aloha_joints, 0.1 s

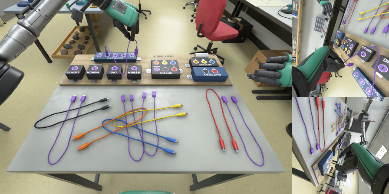R joints 126 104 -115 113 139 -54 -133, 476 -345 132, 80 21 -56, -26 97 0, 12, tips 15 27 124, 15 66 125, 7 43 74, -10 40 66, -21 39 60. L joints 90 21 -54 59 94 -80 -83, 663 55 157, 42 -11 -90, 29 96 1, 0, tips 16 -41 125, 18 -50 125, 7 -45 62, -10 -43 56, -22 -41 51. Torso joints 198. Base. Head 0 40. Camera 162 0 400, 64 0 -77, 0 -100 0
[1.563, 0.370, -0.943, 1.033, 1.637, -1.393, -1.445, 0.00, 0.016, -0.041, 0.125, 0.018, -0.050, 0.125, 0.007, -0.045, 0.062, -0.010, -0.043, 0.056, -0.022, -0.041, 0.051, 2.201, 1.818, -1.999, 1.966, 2.419, -0.948, -2.318, 0.13, 0.015, 0.027, 0.124, 0.015, 0.066, 0.125, 0.007, 0.043, 0.074, -0.010, 0.040, 0.066, -0.021, 0.039, 0.060, 0.198, 0.000, 0.000, 0.000, 0.000, 0.697]

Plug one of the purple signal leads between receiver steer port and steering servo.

[1.507, 0.419, -0.941, 1.134, 1.630, -1.367, -1.414, 0.00, 0.017, -0.058, 0.118, 0.020, -0.034, 0.118, 0.007, -0.045, 0.062, -0.010, -0.044, 0.055, -0.021, -0.041, 0.051, 2.201, 1.818, -1.999, 1.966, 2.419, -0.948, -2.318, 0.13, 0.015, 0.027, 0.124, 0.015, 0.066, 0.125, 0.006, 0.043, 0.074, -0.010, 0.040, 0.066, -0.021, 0.039, 0.060, 0.198, 0.000, 0.000, 0.000, 0.003, 0.695]
